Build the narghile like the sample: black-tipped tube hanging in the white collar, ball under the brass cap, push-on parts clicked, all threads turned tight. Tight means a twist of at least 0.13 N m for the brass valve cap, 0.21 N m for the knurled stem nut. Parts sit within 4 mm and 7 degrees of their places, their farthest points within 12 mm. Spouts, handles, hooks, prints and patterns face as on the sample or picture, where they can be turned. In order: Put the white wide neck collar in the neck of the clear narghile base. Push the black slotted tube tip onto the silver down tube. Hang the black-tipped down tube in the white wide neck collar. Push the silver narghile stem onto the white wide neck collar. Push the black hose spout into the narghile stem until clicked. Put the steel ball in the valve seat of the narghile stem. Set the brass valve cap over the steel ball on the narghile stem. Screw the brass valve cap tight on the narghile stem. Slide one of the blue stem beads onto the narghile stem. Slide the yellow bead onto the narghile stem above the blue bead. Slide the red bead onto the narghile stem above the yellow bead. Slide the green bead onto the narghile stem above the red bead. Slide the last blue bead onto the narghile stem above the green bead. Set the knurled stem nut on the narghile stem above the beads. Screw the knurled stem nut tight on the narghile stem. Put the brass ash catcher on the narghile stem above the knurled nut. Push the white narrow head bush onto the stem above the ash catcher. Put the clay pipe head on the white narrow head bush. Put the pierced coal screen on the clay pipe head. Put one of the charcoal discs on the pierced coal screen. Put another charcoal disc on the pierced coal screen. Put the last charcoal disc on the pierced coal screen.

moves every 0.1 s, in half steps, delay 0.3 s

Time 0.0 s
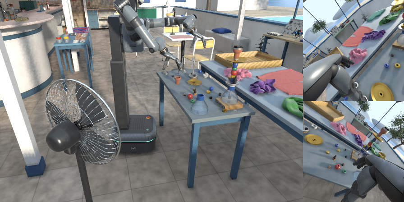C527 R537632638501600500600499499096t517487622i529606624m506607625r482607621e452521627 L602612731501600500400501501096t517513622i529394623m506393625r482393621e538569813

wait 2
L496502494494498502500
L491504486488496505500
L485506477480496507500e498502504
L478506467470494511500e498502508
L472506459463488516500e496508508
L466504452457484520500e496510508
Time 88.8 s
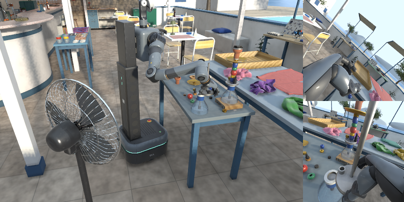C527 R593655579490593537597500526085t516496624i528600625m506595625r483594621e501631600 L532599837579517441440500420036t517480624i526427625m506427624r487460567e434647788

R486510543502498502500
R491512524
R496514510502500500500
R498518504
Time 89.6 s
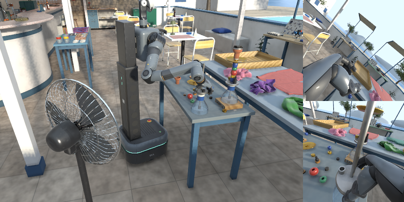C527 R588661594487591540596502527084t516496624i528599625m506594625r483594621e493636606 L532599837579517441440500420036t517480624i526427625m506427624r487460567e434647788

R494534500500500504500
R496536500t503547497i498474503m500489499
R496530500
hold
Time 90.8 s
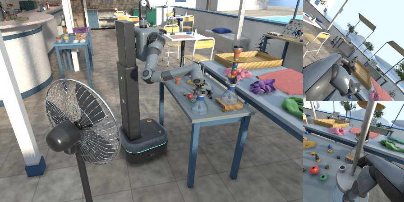C527 R587664594487591540596502528082t516499624i529602625m506592625r483594621e494637607 L532600837579517441440500420036t517480624i526427625m506427624r487460567e434647788

hold
Rt507545497m500488498
R498496498 L500502502
R498500500498502496500t506534500i498479504m500491499
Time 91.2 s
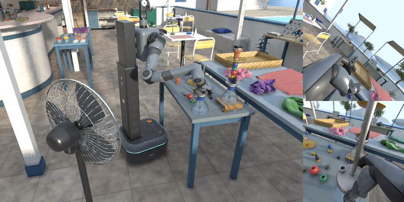C527 R588664594486591540596503528082t513499624i529603624m506593625r483594621e494637606 L532599837579517441440500420036t517480624i526427625m506427624r487460567e434647788

R498500500t501511501i499493502m500497500
R498500502500500498500t499500500i500500501m500501500
Rt498499500i500499500m500501500r500502500
R498500500t499499500i500499500m500502500r500503500
Rt499499500i500501500m500502500r500504500 L498500500
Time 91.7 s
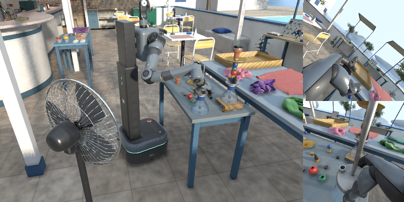C527 R588664594487591540596502527083t515499624i529604624m506594625r483594621e493637607 L532599837579517441440500420036t517480624i526427625m506427624r487460567e434647788

Rt500496499i500504498m500507500r499508500
Rt502493498i501507496m500512499r499508500
Rt504492498m500512499r499508500
Rt503496499i501505496m500505499
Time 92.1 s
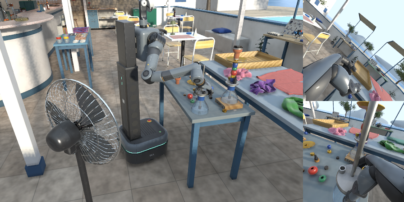C527 R588664594488591540596501527090t513495624i529605624m506596626r483596621e494637607 L532600837579517441440500420036t517480624i526427625m506427624r487460567e434647788

hold
R502498500i500501498
R504486492i500498502
R505468482500498500500i499495504
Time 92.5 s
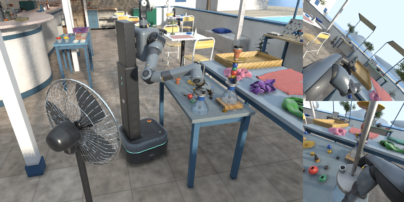C527 R588664594488591540596501527096t516487622i529610622m506608625r482606621e493637607 L532599837579517441440500420036t517480624i526427625m506427624r487460567e434647788

R507440480500494500500
R509416484500492500500 L498500500
R506402500500488500500
R503396516500486502500
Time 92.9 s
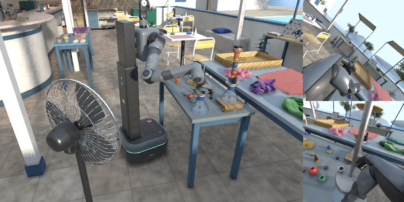C527 R588661592487591540596501528096t516488622i529610622m506607625r482606621e495636605 L532599837579517441440500420036t517480624i526427625m506427624r487460567e434647788

R503394528500484502500e516452463
R504398538500484500500e512442461
R504404550500484500500e519454471
R509414562502484500500e519454473
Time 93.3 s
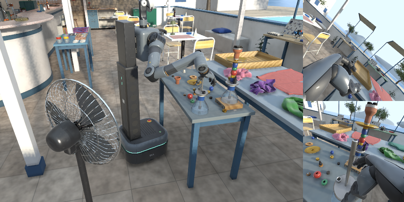C527 R589640592484591538593502536096t516488622i529606624m506607625r482606621e500629598 L532599837579517441440500420036t517480624i526427625m506427624r487460567e434647788

R516440579502486500500e513456477
R518472593500486500500e515474487
R520512595502484500500
R520548589502484500500
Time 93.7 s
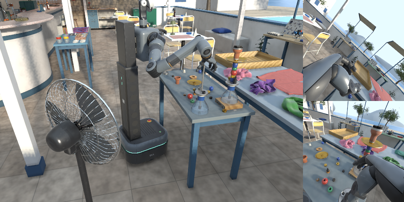C527 R590619602479591536588502547096t516488622i529606624m506607625r482606621e504617591 L532600837579517441440500420036t517480624i526427625m506427624r487460567e434647788

R522570579502486500500
R519580571502486500500e513530513
R517586563500486500500e515532515
R517590559500486498500
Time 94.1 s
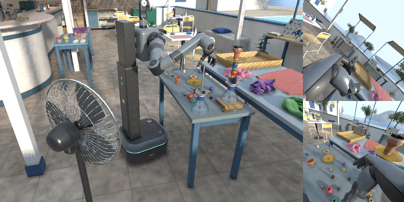C527 R594620623475591533582502557096t516488622i529606624m506607625r482606621e507615590 L532600837579517441440500420036t517480624i526427625m506427624r487460567e434647788

R517592557500486498500
R516592553500486498500
R514584545500488498500
R512570536502490500500
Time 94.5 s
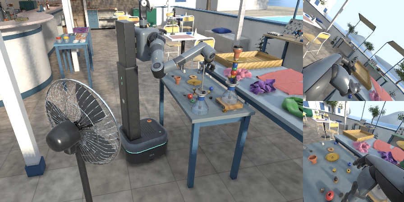C527 R598639637471591530575502566096t516488622i529606624m506607625r482606621e511621593 L532599837579517441440500420036t517480624i526427625m506427624r487460567e434647788

R507550526500492500500
R505532516
R500514508500498498500
R500504500 L500500500
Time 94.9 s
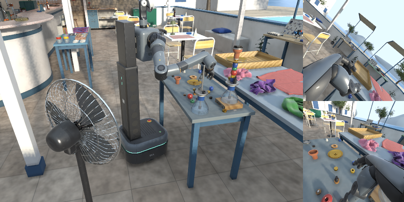C527 R602657647468591527568502573096t516488622i529606624m506607625r482606621e515626595 L532599837579517441440500420036t517480624i526427625m506427624r487460567e434647788

hold
hold
hold
Rr500499500
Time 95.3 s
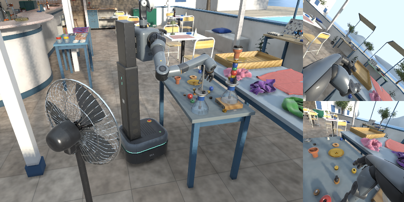C527 R602661650468591526566502575096t516488622i529606624m506607625r482606621e517627596 L532599837579517441440500420036t517480624i526427625m506427624r487460567e434647788

Rr502479500
Rt501499500r505447485
Rr505438461
Rr503456446
hold
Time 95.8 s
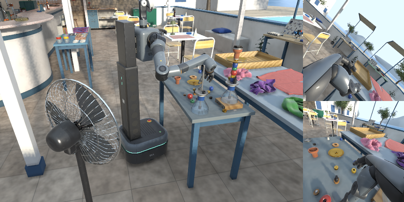C527 R602661649468591526567502575096t516488622i529606624m506607625r483595622e516627596 L532599837579517441440500420036t517480624i526427625m506427624r487460567e434647788

hold
Rr500500495
R498500502t500503501i499494501m500497500
R494506510498498496500t500508502i499488501m500491500
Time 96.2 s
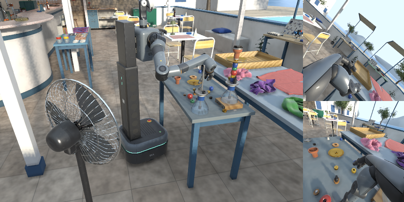C527 R602661649468591526567502575096t517487622i529606624m506607625r487540569e516627596 L532599837579517441440500420036t517480624i526427625m506427624r487460567e434647788

R491514520496494492500t500511502i499486501m500488500
R484524535491490488500t499510501i499488500m500488500
R478532545489488482500t499511500i499489500m500488500
R474540553487484479500t500510500i499489500m500488500
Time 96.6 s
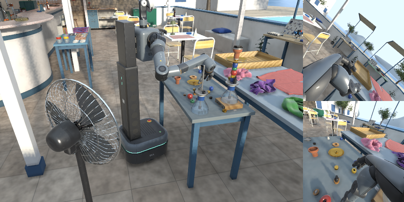C527 R602662651470592525566501575091t517492623i528597625m506601624r487540567e516627596 L532599837579517441440500420036t517480624i526427625m506427624r487460567e434647788

R474542553485484479500t500510500i499488500m500488500
R478538547487486481500t500511500i500495500m500488500
R484534537491488484500t500510500i500495500m500495500
R487526523493492488500t500508500i500498500m500495500
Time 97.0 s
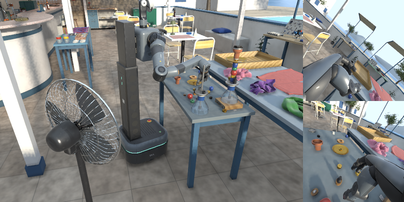C527 R598669659478596515559500581067t517503624i527584625m506588625r487540567e513628597 L532600837579517441440500420036t517480624i526427625m506427624r487460567e434647788

R490518510496494492500t500507499i499493499m500495499r500501499
R494510504t500499500i500499500m500498500r500501500
Rt500503500i500498500m500498500
Rt500499500i500503500m500501500
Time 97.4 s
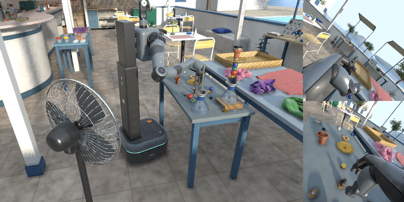C527 R594677667490599505551500586045t517516624i526577625m506578625r487540567e511629598 L532600837579517441440500420036t517480624i526427625m506427624r487460567e434647788

Rt500501500m500501500
hold
hold
hold
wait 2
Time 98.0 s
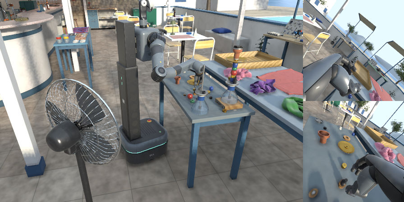C527 R594678667491599505550500586043t517517624i526577624m506576624r487541567e511629598 L532600837579517441440500420036t517480624i526427625m506427624r487460567e434647788

R498512504t500505500i500496500m500496500
R496526508
R494534510i500496500m500496500
R494536508t500504499i500499500m500499500r500500499
R496532506t501512497i500495499m500495498r500500497
R498528504t500502500i500499500m500499500r500499500
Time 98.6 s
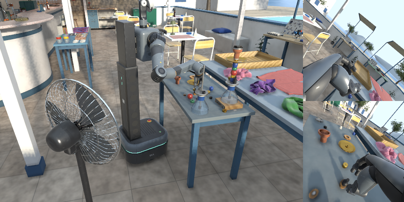C527 R593681669491599505550500586036t517521624i526573624m506573624r487541567e511630598 L532599837579517441440500420036t517480624i526427625m506427624r487460567e434647788

R500526500t500507499i500496500m500496500r500500499
R500526500t499496502i500500501m500500502r500500502
R500524500t500499500m500500501r500500501
R500518500t500496501i500499500m500500501
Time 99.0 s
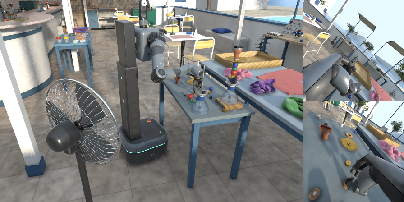C527 R593688670491599505550500586026t517528623i526570624m506570624r487540566e510632600 L532600837579517441440500420036t517480624i526427625m506427624r487460567e434647788

R498510500i500499500m500499500
hold
hold
hold
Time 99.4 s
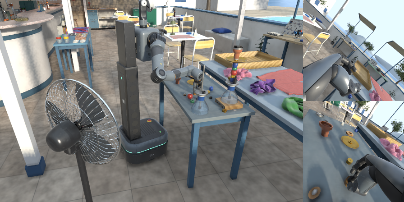C527 R593693670491599505550500586027t517526623i526569625m506570625r487540567e510633601 L532600837579517441440500420036t517480624i526427625m506427624r487460567e434647788

Rt500505500i500495500m500494500
hold
Rt500505500i500495500m500494500
Rt500505500i499495500m500494500
Rt500499500i500495500m500494500
Rt500499500i499495500m500494500
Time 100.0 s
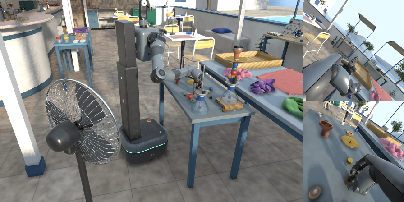C527 R593693670491599505550500586021t517528624i525566625m506565625r487540567e510633601 L532600837579517441440500420036t517480624i526427625m506427624r487460567e434647788

Rt500502500i500499500m500498499
R500502498t501518495i500494498m500494497r500500498
R500502498t503532488i499488495m500488493r500500497
R500498500t505540481i499482492m500482490
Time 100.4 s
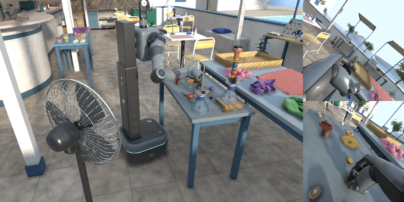C527 R593693670491599505550500586016t517528624i525561625m506559626r487540567e510633601 L532600837579517441440500420036t517480624i526427625m506427624r487460567e434647788

R500484500t505537482r500500497
R502466498i498481492m500481490r500500497
R506450492498500500500
R513440483496500502500m500480489r500500497
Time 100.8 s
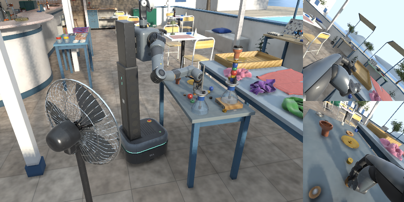C527 R593693670491599505550500586011t517532623i525560625m506559625r487540564e510633601 L532600837579517441440500420036t517480624i526427625m506427624r487460567e434647788

R524434463492502504500
R533434442490502506500
R535436430490502506500r500501497
R533436424492504506500
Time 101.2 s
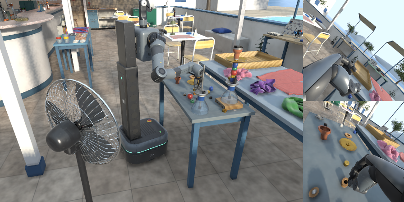C527 R594683668490599504551502586010t517533623i525560625m506560625r487540561e511630598 L532599837579517441440500420036t517480624i526427625m506427624r487460567e434647788

R528438421492506506500
R524440419494508504500
R520442417494508504500r500501499
R516442415496510502500
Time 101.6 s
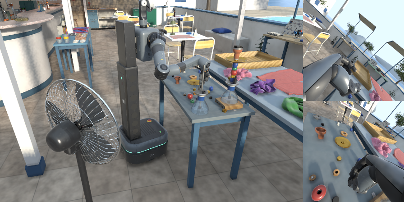C527 R601669653486599497552510585010t517533623i525560625m506559625r487541558e516623594 L532600837579517441440500420036t517480624i526427625m506427624r487460567e434647788

R514442415496512502500
R508446414498512502500
R502448410500512500500
R498450408500514498500
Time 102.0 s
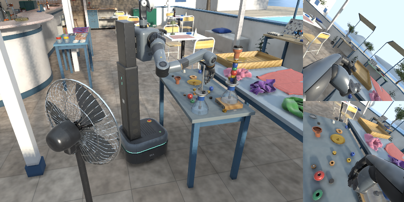C527 R605655635483598495558514581010t517533623i525560625m506559625r487542557e517618591 L532600837579517441440500420036t517480624i526427625m506427624r487460567e434647788

R494452408500516498500
R488458406502518498500
R480464405504520496500
R472472405504520496500
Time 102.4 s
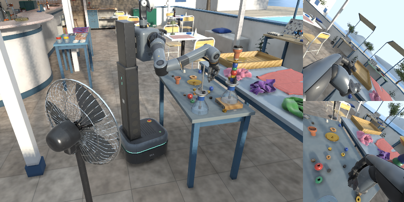C527 R606644615483599497565514574010t517533623i525560625m506559625r487542557e514616590 L532600837579517441440500420036t517480624i526427625m506427624r487460567e434647788

R460490406506520494500
R454506414506522492500
R453528440504520492500
R460540468504516494500
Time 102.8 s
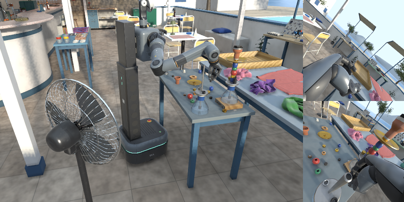C527 R602636594486599502576510564010t517533623i525560625m506559625r487542557e509615590 L532600837579517441440500420036t517480624i526427625m506427624r487460567e434647788

R474536493504512496500
R486524509502508496500
R494512508500504498500
R498504502
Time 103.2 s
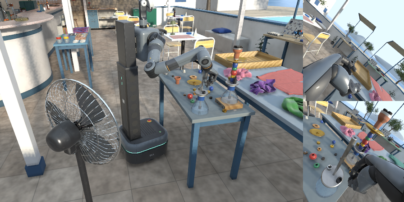C527 R592641581493599508585502553010t517533623i525560625m506559625r487542557e499621593 L532599837579517441440500420036t517480624i526427625m506427624r487460567e434647788

hold
hold
hold
hold
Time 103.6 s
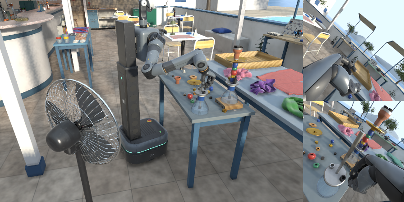C527 R590644582495599509587500549010t517533623i525560625m506559625r487542557e495623595 L532599837579517441440500420036t517480624i526427625m506427624r487460567e434647788

hold
R499506516502500494500t507538481i498479491m500478488r500501500
R497512530504500490500t507539480i498478490m500478487e477514515
R497518528e479514515
R497520520502500496500t506537482i498480491m500479488
R499522512t505530487i499483493m500482490r500500499
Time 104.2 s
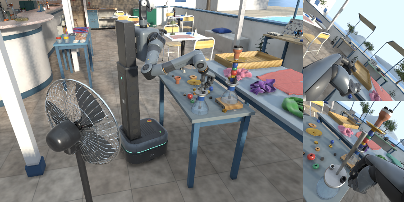C527 R590645584497599510587497549010t517533623i525560625m506559625r486543556e494624596 L532599837579517441440500420036t517480624i526427625m506427624r487460567e434647788

R500520504t504528488i499484494m500483491
R500522502
R500524500t504529488
R498528500500500502500
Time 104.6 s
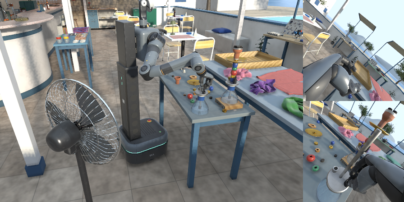C527 R590649588500599511587494549011t517533623i525560625m506559625r486543556e491627599 L532600837579517441440500420036t517480624i526427625m506427624r487460567e434647788

R496530500
R496538500t504531487i499483493r500500501
R494546500502500506500t504535483i498482492m500481490
Rt505538480i498480491m500480489
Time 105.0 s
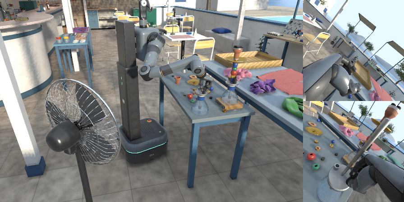C527 R590653588500599511587494549011t517533623i525560625m506559625r486543556e490628600 L532599837579517441440500420036t517480624i526427625m506427624r487460567e434647788

R496544500t506540479i498479491m500479489
hold
Rm500479490
hold
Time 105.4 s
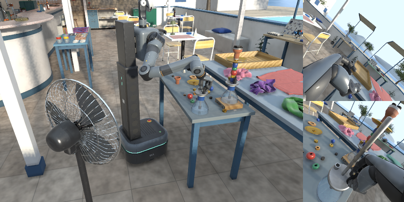C527 R590654588501599510587494549010t516533623i525560624m506560624r486543556e490628601 L531600838579516441440500420036t517480624i526427625m506427624r487460567e434647788

R496546500 L508496494502500502500
R496550500
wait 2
R508508494500500502500
hold
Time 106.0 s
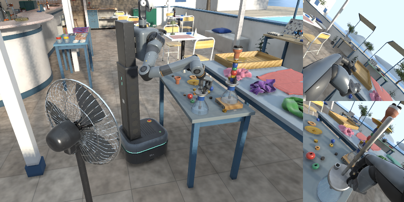C527 R590654588501599510587494549010t516533623i525560624m506560623r486543556e490629601 L531600838579517441440500420036t517480624i526427625m506427624r487460567e434647788

R506510496
hold
hold
R500506500502500502500
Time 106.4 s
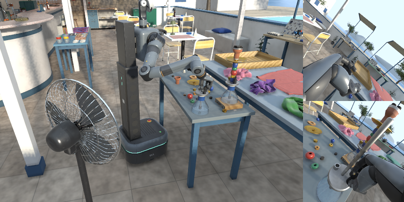C527 R591654587502600510587494549010t516533623i525560624m506560624r486543556e491629601 L532600837579517441440500420036t517480624i526427625m506427624r487460567e434647788

R500504500504500504500
hold
hold
R500492500 L500502500
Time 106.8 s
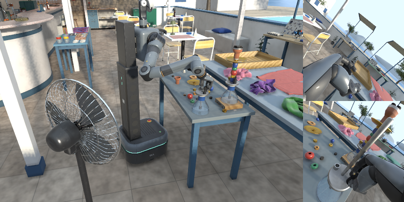C527 R591654587501599510587494549010t516533623i525560624m506560624r486543556e491629600 L532599837579518441440500420036t517480624i526427625m506427624r487460567e434647788

R500482500
R500492500
R500508500
R500516500
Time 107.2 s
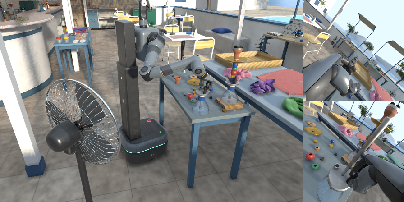C527 R591653587500599511587494549010t516533623i525560624m506560625r486543556e491628600 L532600837579518441440500420036t517480624i526427625m506427624r487460567e434647788

R500516500m500478488
R500510500
hold
R500510500
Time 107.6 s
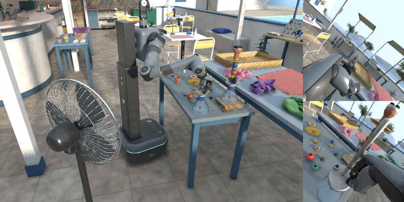C527 R591653587500599511587494549010t516533623i525560624m506560625r486543556e491628600 L532600837579518441440500420036t517480624i526427625m506427624r487460567e434647788

hold
Rt505531487i499484494m500483492
Rt502511497i500494499m500494498
Rt500499500i500501500m500501500
Rt500499500i500501500
Rt500499500i500502500m500502500
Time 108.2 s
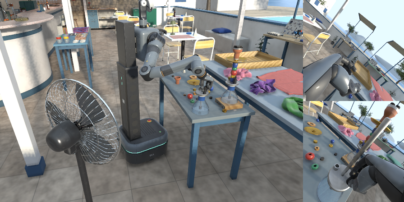C527 R591653587501599511587494549011t516533623i525560625m506560625r486543556e491628600 L532600837579517441440500420036t517480624i526427625m506427624r487460567e434647788

Rt500499500i500502500m500502500
R498498500t500496500i501505500m500506500r500499502
R496490502t500493500i501508500m500508500r500499505
R496482504t500494500i501505500r500497507
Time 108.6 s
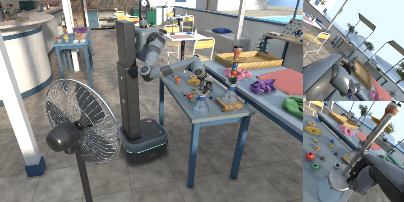C527 R591655587500599512587494549016t516530623i525562625m506562625r486543556e491629600 L532600837579518441440500420036t517480624i526427625m506427624r487460567e434647788

R498480504t501497500m500503500r500498507
R498484502r500499505
R498490502m500499500r500500503
hold
